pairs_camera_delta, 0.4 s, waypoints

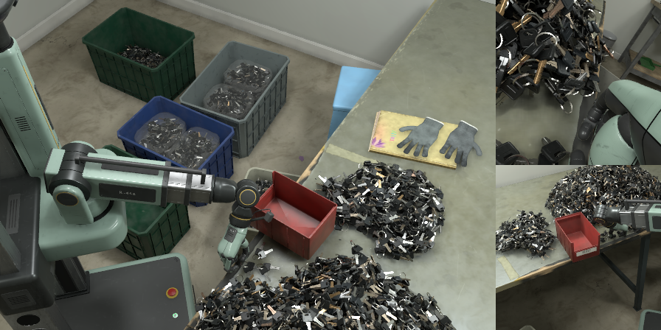R -26 300 1732, 18 73 66, -65 59 -48, 5, tips 17 32 107, 18 62 108, 7 44 74, -10 40 66. Camera 1513, -5 -66 -75

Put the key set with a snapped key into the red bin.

position x=+2 y=+14 z=+15 rotation rx=+0.1 ry=-0.1 rz=+0.1 thumb thumb_x=+0 thumb_y=+0 thumb_z=+0 index index_x=+0 index_y=+0 index_z=+0 middle middle_x=+0 middle_y=+0 middle_z=+0 ring ring_x=+0 ring_y=+0 ring_z=-1
